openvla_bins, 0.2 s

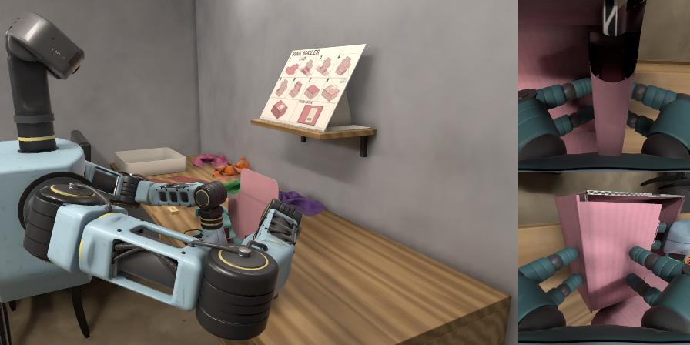R -28 235 954, -32 64 70, -40 -76 51, 54, tips 19 -35 118, 19 35 118, -19 35 118, -19 -35 118. L -124 274 1134, 1 97 23, -49 -20 85, 16, tips 19 16 109, 19 -16 109, -19 -16 109, -19 16 109. Base. Camera 528, 0 -97 -24

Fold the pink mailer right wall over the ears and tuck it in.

127 135 131 93 133 107 124 128 128 128 128 128 128 128 128 128 128 128 128 128 128 128 128 128 128 37 128 128 128 128 128 128 128 128 128 128 128 128 128 128 128
